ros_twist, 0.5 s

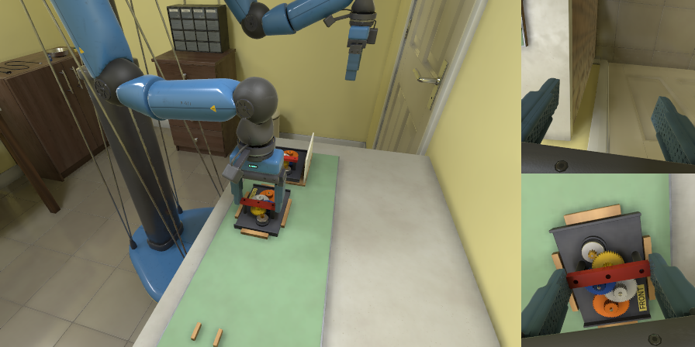R 476 -254 913, 0 0 -100, -100 -9 0, 80. L 595 226 1061, 0 0 -100, 0 100 0, 94. Base. Camera 643 -655 1312, -30 74 -60, 93 36 -2

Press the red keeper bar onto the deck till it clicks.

right_twist: {linear: {x: 0.000, y: -0.001, z: -0.016}, angular: {x: 0.00, y: 0.00, z: 0.00}}
right_gripper: {position: 0.070}
left_twist: {linear: {x: 0.000, y: 0.000, z: 0.000}, angular: {x: 0.00, y: 0.00, z: 0.00}}
left_gripper: {position: 0.094}
cmd_vel: {linear: {x: 0.000, y: 0.000}, angular: {z: 0.000}}
